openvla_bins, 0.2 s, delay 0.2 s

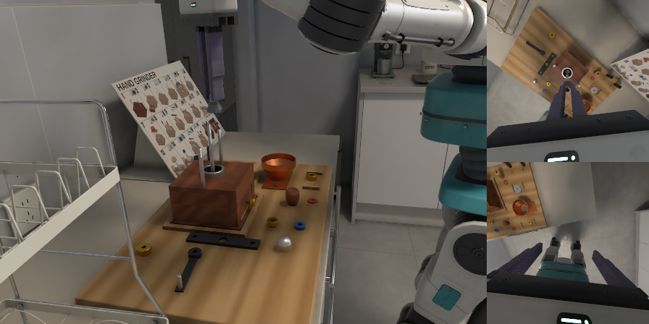R 305 -333 948, 5 92 38, 58 -34 74, 128. L -55 -128 702, 5 92 38, -54 -29 79, 14. Base. Camera 415, -5 -92 -38

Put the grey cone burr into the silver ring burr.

128 128 128 128 128 128 255 124 134 127 128 128 128 1 128 128 128
